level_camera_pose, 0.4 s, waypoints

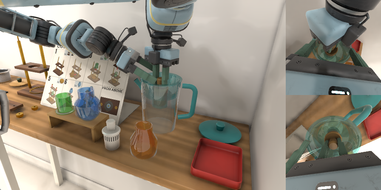R 61 236 636, 0 100 -1, 70 -1 -71, 27. L 36 204 639, 86 51 -9, -10 0 -99, 110. Base. Camera 412, 0 41 91, 100 0 0
R515559409500600499570499429027 L509551410586551491490500401110 B500500500

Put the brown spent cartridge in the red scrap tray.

R516540409500600499569499428000 L509556410583555491490499401110
